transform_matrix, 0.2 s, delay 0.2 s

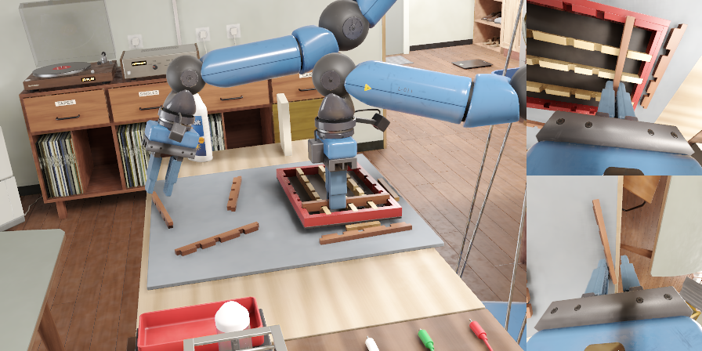R 735 -261 56, 37 1 -93, 93 2 37, 25. L 456 -55 45, 4 1 -100, 18 98 2, 8. Base. Camera 884 856 499, -29 -88 -37, -94 34 -8
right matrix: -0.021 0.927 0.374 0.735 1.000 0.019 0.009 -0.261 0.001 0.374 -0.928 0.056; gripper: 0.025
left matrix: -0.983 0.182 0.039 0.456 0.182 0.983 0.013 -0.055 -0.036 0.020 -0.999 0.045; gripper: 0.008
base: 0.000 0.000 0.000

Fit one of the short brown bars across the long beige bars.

left matrix: -0.983 0.181 0.040 0.456 0.182 0.983 0.012 -0.053 -0.037 0.019 -0.999 0.041; gripper: 0.000
